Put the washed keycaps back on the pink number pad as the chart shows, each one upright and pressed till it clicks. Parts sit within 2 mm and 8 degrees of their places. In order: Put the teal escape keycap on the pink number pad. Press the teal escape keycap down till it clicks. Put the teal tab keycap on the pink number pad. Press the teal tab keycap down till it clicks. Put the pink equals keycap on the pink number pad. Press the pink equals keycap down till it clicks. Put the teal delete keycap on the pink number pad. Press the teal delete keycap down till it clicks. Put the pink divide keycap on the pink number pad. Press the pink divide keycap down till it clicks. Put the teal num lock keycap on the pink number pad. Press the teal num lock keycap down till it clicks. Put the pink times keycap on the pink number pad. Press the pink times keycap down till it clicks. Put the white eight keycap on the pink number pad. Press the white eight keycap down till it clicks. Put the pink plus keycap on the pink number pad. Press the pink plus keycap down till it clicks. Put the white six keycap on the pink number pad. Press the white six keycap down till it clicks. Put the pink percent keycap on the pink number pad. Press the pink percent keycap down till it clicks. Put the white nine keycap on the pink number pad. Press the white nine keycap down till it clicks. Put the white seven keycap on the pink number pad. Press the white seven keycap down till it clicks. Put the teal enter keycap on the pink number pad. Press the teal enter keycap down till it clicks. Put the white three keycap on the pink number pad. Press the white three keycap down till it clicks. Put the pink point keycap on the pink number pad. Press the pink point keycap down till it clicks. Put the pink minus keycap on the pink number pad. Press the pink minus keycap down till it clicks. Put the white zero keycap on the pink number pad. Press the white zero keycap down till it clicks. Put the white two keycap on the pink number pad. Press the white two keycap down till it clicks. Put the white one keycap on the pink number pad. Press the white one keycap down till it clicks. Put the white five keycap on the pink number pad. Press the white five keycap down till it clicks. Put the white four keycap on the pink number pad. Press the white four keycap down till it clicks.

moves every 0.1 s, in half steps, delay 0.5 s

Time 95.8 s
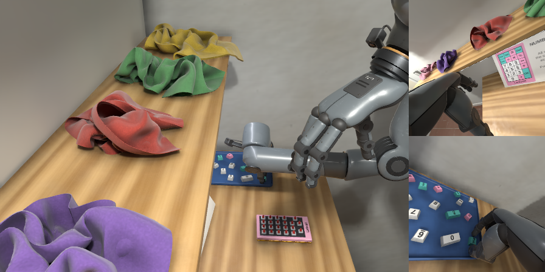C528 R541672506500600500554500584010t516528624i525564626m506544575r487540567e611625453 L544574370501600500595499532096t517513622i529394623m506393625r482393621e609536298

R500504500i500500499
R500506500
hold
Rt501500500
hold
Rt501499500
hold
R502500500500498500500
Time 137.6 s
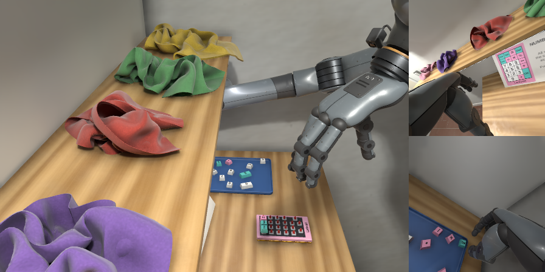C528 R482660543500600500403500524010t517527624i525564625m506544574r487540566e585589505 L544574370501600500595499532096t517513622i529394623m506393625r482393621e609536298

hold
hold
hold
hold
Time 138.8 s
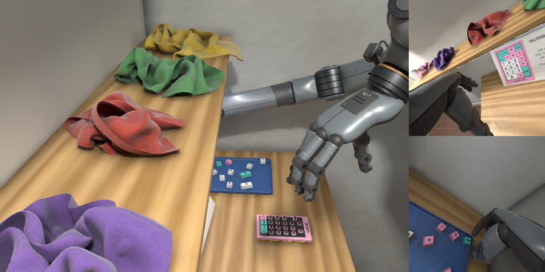C528 R482667542500600500403500524010t517527624i525564625m506544574r487540566e585595504 L544580370501600500595499532096t517513622i529394623m506393625r482393621e609542298

R504504501
R494506499
R489506498
R493504497
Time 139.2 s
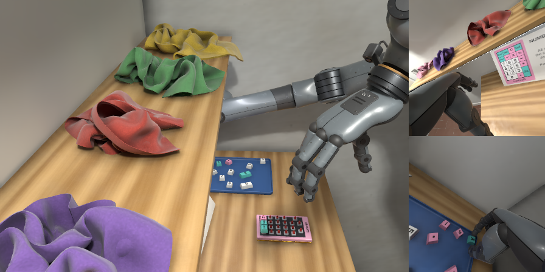C528 R484670542500600501403500524010t517527624i525564625m506544574r487540566e587596505 L544580370501600500595499532096t517513622i529394623m506393625r482393621e609542298

hold
hold
hold
hold
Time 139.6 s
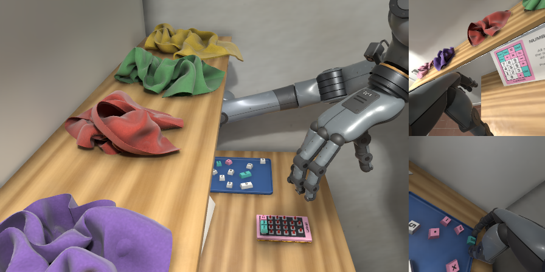C528 R484671542500600500403500524010t517527624i525564625m506544574r487540566e586596504 L544579370501600500595499532096t517513622i529394623m506393625r482393621e609542298

R498500502500504500500
R499500504500506500500
hold
R500500502500502500500
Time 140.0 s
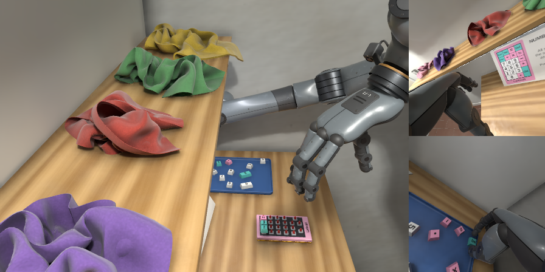C528 R483671542500600500403500524010t517527624i525564625m506544574r487540566e586596504 L544579370501600500595499532096t517513622i529394623m506393625r482393621e609542298

hold
hold
hold
R502498500500502500500
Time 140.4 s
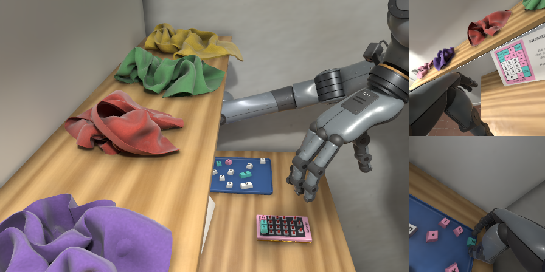C528 R483671543500600500404500527010t517527624i525564625m506544574r487540566e585597503 L544579370501600500595499532096t517513622i529394623m506393625r482393621e609542298

R503498497t500501500
R504500499
R504500499
hold
hold
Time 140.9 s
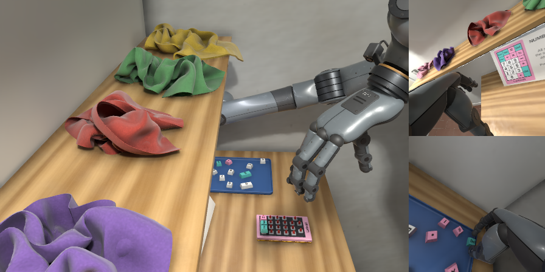C528 R483671543500600500404500528010t517528624i525564625m506544574r487540566e585597503 L544579370501600500595499532096t517513622i529394623m506393625r482393621e609542298

hold
Rt500505500i500495500
hold
Rt500505500i500495500
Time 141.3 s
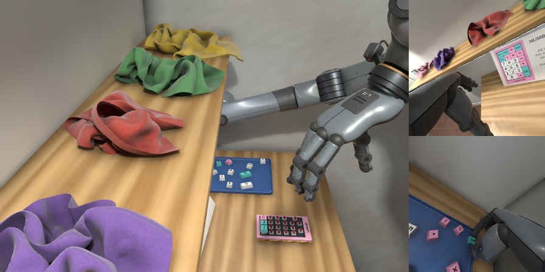C528 R484671542500600500404500528009t517528624i525564625m506544574r487540566e587597504 L544579370501600500595499532096t517513622i529394623m506393625r482393621e609542298

Rt500505500i500494500
Rt500502499i500497499
R500500500m500500499r500500499
Ri500499499m500500498r500500498
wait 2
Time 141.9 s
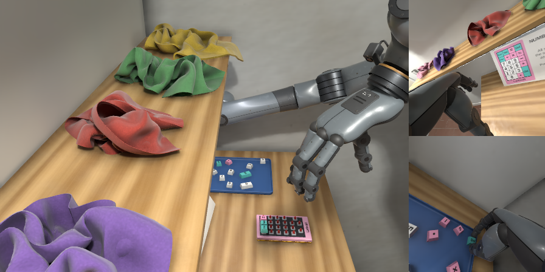C528 R484671542500600500404500528003t517532624i525560625m506544574r487540566e587597504 L544579370501600500595499532096t517513622i529394623m506393625r482393621e609542298

hold
R500492500
R500480500
R503476497
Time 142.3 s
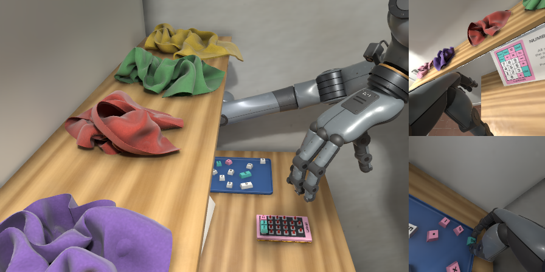C528 R484671542500600500404500528003t517532623i525560625m506544573r487540565e587597504 L544579370501600500595499532096t517513622i529394623m506393625r482393621e609542298

R508478490
R521480473
R536478451498502500500
R553480427
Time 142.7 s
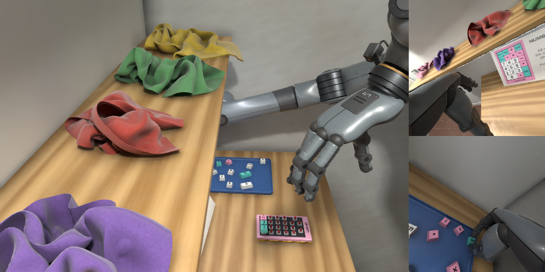C528 R484670542500600500404500528003t517532623i525560625m506544573r487540565e587596505 L544579370501600500595499532096t517513622i529394623m506393625r482393621e609542298

R567480403
R576484389
R575488385
R575494383498500500500
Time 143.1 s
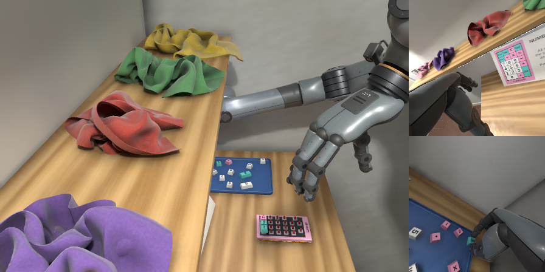C528 R487665538500600500404500528003t516532623i525560625m506544573r487540565e597597511 L544579370501600500595499532096t517513622i529394623m506393625r482393621e609542298

R573496384
R572498382e549522489
R570498380e539522483
R567500377500502498500e529530475
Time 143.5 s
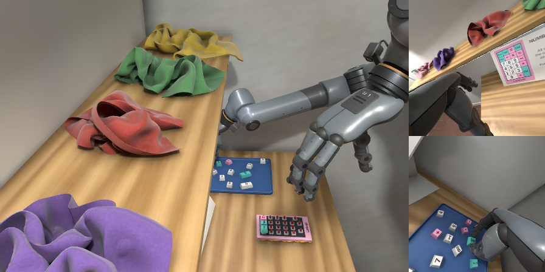C528 R503661514500600500404500529003t516532623i525560625m506544572r487540565e616600516 L544579370501600500595499532096t517513622i529394623m506393625r482393621e609542298

R563504376500506500500e519538467
R554506384500506500500e508540463
R543506396500506498500e498536464
R530506422498506498500
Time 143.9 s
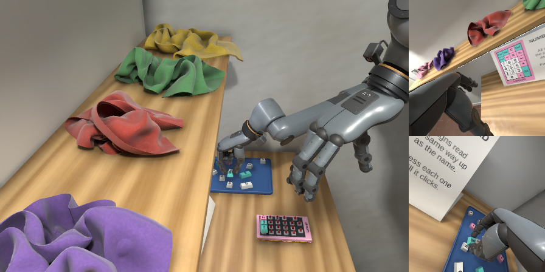C528 R517660492499600500404499529003t516532623i525560625m506544572r487540565e628605514 L544579370501600500595499532096t517513622i529394623m506393625r482393621e609542298

R517506449498504498500
R508506474
R504504489
R502500498500500500500
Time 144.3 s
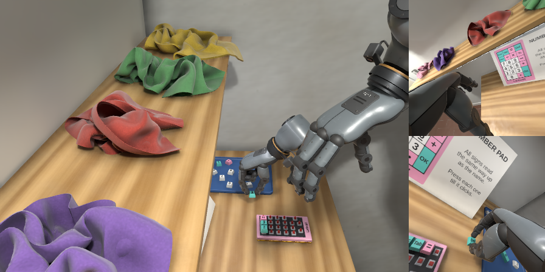C528 R530661467499600500406499533003t516532623i525560625m506544572r487540565e630613506 L544579369501600500595499532096t517513622i529394623m506393625r482393621e609542298

hold
hold
R502504502500504500500
R502508502500508500500
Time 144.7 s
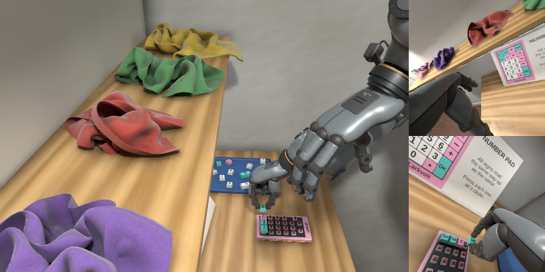C528 R533662457500600499406500535003t516532623i525560625m506544572r487540565e630616503 L544579369501600500595499532096t517513622i529394623m506393625r482393621e609542298

R502514500
R502514500500502500500
R500514500
R500512500
hold
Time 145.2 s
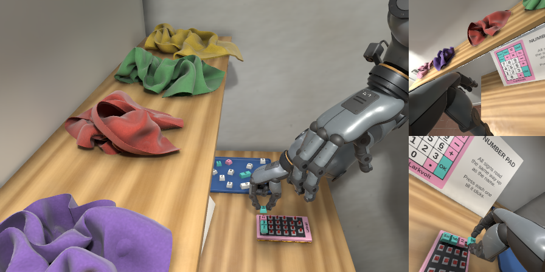C528 R534663457500600500407500537003t516532623i525560625m506544572r487540565e630616502 L544579370501600500595499532096t517513622i529394623m506393625r482393621e609542298

hold
R500500500
hold
Rt501501500
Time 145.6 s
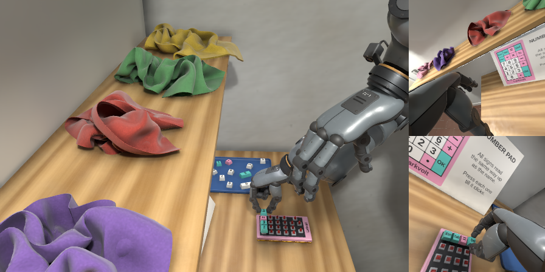C528 R534666457500600500408500539003t516532623i525560625m506544572r487540565e630617501 L544579370501600500595499532096t517513622i529394623m506393625r482393621e609542298

Ri500499500
Rt500499500i500501500
Rt500499500i500501500
Rt499498500i500502500
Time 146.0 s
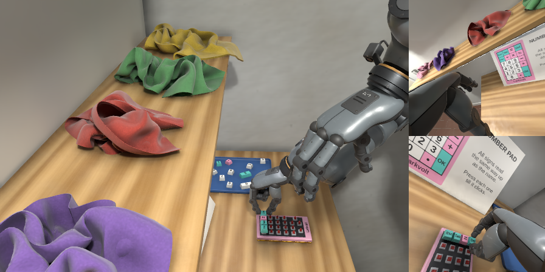C528 R534666457500600500408500539003t516532623i525560625m506544572r487540565e630617501 L544579370501600500595499532096t517513622i529394623m506393625r482393621e609542298

Rt499497500i500503500
Rt500497500i500504500m500500501r500500501
hold
Rm500500502r500500502
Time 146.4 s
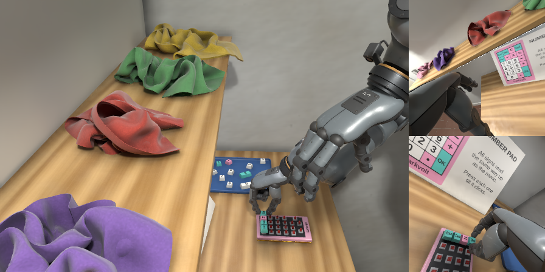C528 R534666457500600500408500539004t517531623i525560625m506544572r487540565e630617501 L544579370501600500595499532096t517513622i529394623m506393625r482393621e609542298

hold
hold
hold
R500496500500500502500
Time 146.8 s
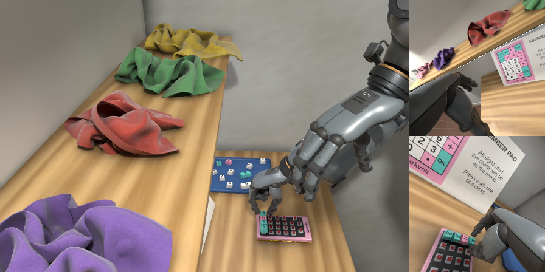C528 R534666457500600500408500539009t516528623i525564625m506544573r487540565e630617501 L544579370501600500595499532096t517513622i529394623m506393625r482393621e609542298

R500486500502500510500
R500476500502500520500
R491480504504502528500
R482492504505500532500
R486506503503500522500
R494516501e502500502
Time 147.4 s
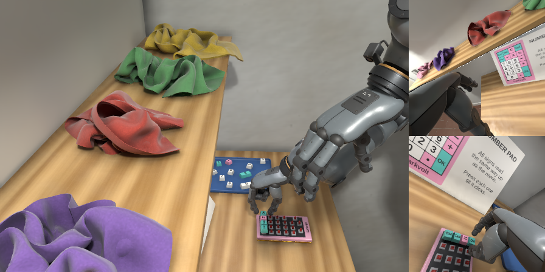C528 R534665457498600500408499539010t517528623i525565625m506544575r487540567e631617501 L544579370501600500595499532096t517513622i529394623m506393625r482393621e609542298

R498526500
R500532500
R502532502
hold
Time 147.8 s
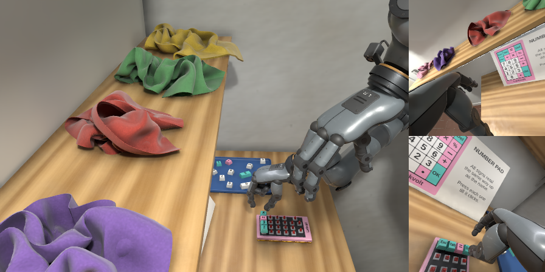C528 R531662458479598503410479539010t517528623i525565625m506544575r487540567e635617501 L544579370501600500595499532096t517513622i529394623m506393625r482393621e609542298

Rt500494502
Rt500493503
R495522505502500498500t501492503
R497502505t501491503
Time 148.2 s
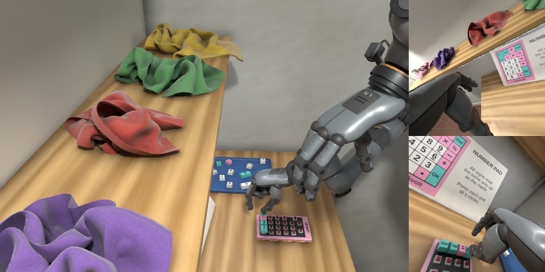C528 R531665457476597502411477539006t516532622i525565625m506544575r487540567e635617501 L545579369500600500595500532096t517513622i529394623m506393625r482393621e609542298

R495480505501502494500
R491470504497502476500t500491502e464496506
R492470502495500458500
R500480498497498466500t499502499
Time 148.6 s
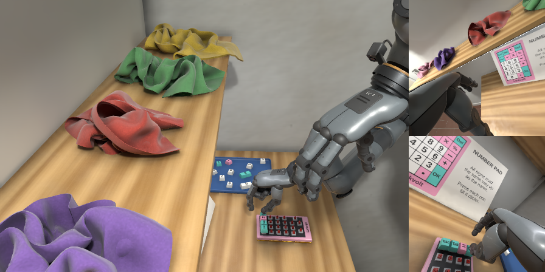C528 R531665457477597502411478539005t517533622i525565625m506544575r487540567e635617501 L545579369500600500595500532096t517513622i529394623m506393625r482393621e609542298

Rt499504499
R500498500t500504499
hold
hold
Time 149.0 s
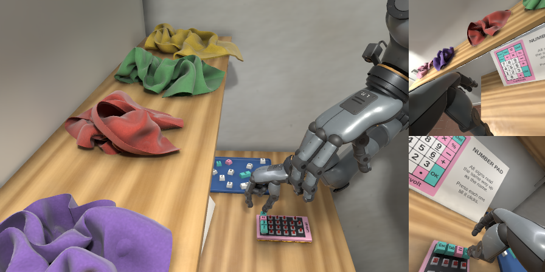C528 R530660458494600500408494540015t517523625i525565625m506544575r487540567e629617502 L544579370501600500595499532096t517513622i529394623m506393625r482393621e609542298

R492498508500502502500
R472492529503508503500e492506493
R446482561504516507500e488512484
R427476596506524511500e482518475
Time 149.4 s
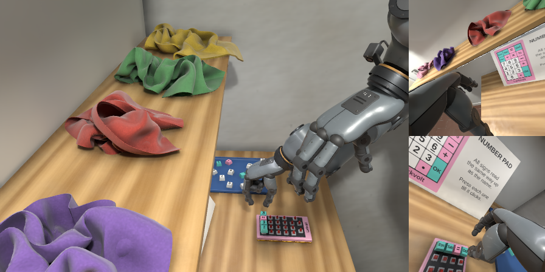C528 R530659458500600500408500539011t517527624i525565625m506544575r487540567e626617501 L544579370501600500595499532096t517513622i529394623m506393625r482393621e609542298

R419474626509530512500e477520468
R429478651506536511500e475522462
R447486667504542507500e472522459
R472502672500544502500e472520457
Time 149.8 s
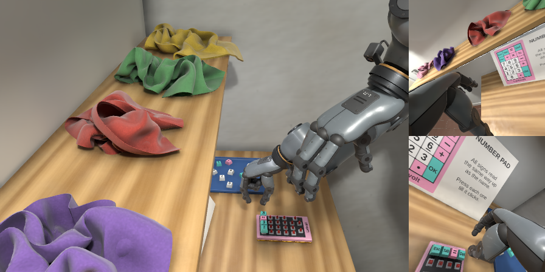C528 R526658462498600501410498543011t517527624i525565625m506544575r487540567e625618500 L544579369501600500595499532096t517513622i529394623m506393625r482393621e609542298

R499520662498542498500e474518455
R521540641495538495500e476516458
R535552611492532492500e479514462
R538550580492526492500e485510469
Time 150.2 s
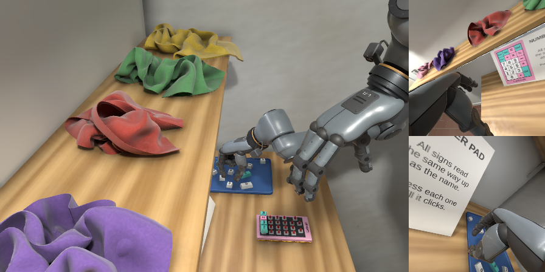C528 R510653491491599506423489563011t517527624i525565625m506544575r487540567e619622492 L544579370501600500595499532096t517513622i529394623m506393625r482393621e609542298

R534542550492518493500e490506475
R522526526497510497500e495504487
Re499502494
R502502502
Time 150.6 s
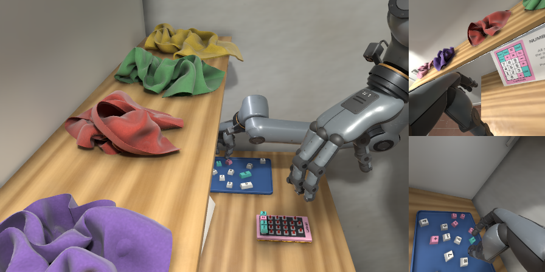C528 R510658524496600504444494583011t517527624i525565625m506544575r487540567e613626484 L544579370501600500595499532096t517513622i529394623m506393625r482393621e609542298

hold
hold
R494510501
R491520504
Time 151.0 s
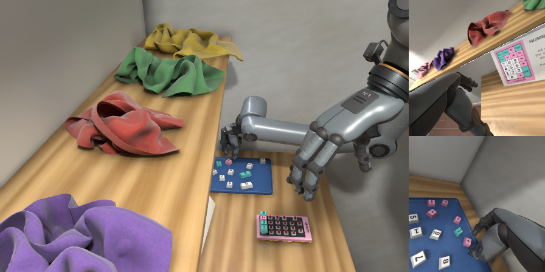C528 R516666533500600500453500588011t517527624i525565625m506544575r487540567e612626480 L544579370501600500595499532096t517513622i529394623m506393625r482393621e609542298

R493524504500498500500
R498524500
R500516500
hold
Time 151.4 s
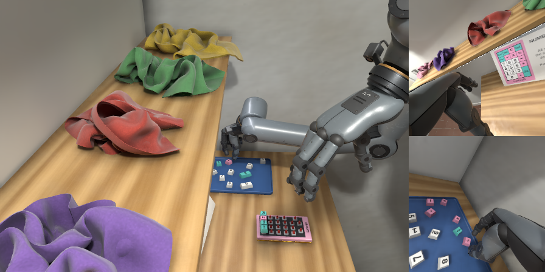C528 R516667533500600500453500589011t517527624i525565625m506544575r487540567e612626480 L544579370501600500595499532096t517513622i529394623m506393625r482393621e609542298

hold
hold
Rt500504500i500496500
Rt500506500i500494500
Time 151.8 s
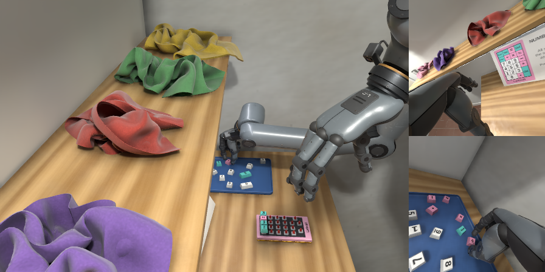C528 R515671534500600500453500588011t517527624i525565625m506544575r487540567e611626480 L544579370501600500595499532096t517513622i529394623m506393625r482393621e609542298

Rt499506500i499493500
Rt499506500i499493500
Rt500503499i500496499
Rm500500499r500500499
Rm500500498r500500498
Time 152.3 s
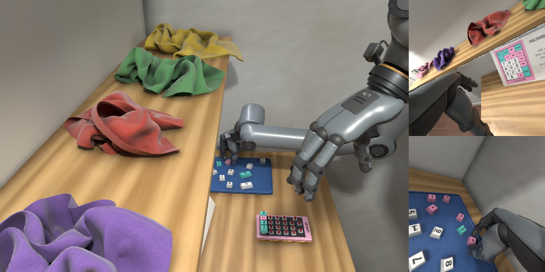C528 R515671534500600500453500588006t517531624i525562625m506544575r487540567e611626480 L544579370501600500595499532096t517513622i529394623m506393625r482393621e609542298

Rt502503499
hold
hold
R500498500
